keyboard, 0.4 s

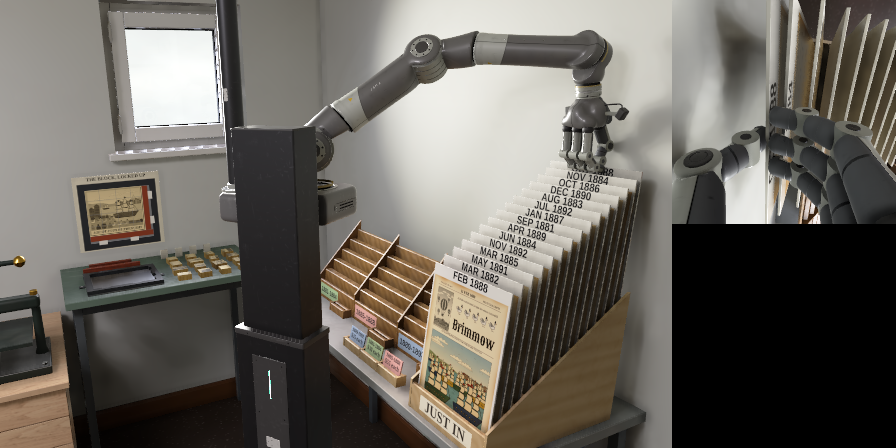R 621 217 1449, 9 99 5, -89 10 -45, 0, tips 0 -26 176, 30 -6 165, 0 -6 165, -30 -6 165. Base. Camera 820, -1 23 97, 100 3 0

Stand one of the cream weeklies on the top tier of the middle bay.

> r32 i1 l1
